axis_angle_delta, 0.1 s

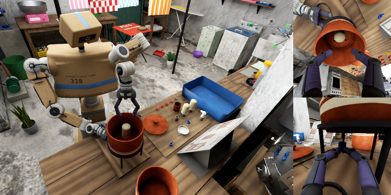R 481 155 81, 68 71 17, 73 -69 -2, 0, tips 0 -6 145, 0 7 146. L 498 177 314, 26 -3 -96, 33 94 6, 50, tips 0 33 146, 0 -33 147. Base. Camera 1032 44 907, -70 30 -65, 33 94 9

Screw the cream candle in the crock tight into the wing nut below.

right position: 0.0 0.0 0.0; thumb: 0.0 2.6 -1.6; index: 0.0 -3.7 -2.6
left position: 0.0 0.0 -0.6; rotation: 0.21 0.98 0.00 1.1; thumb: 0.0 -0.1 0.0; index: 0.0 0.0 0.0
base: 0.0 0.0 0.0
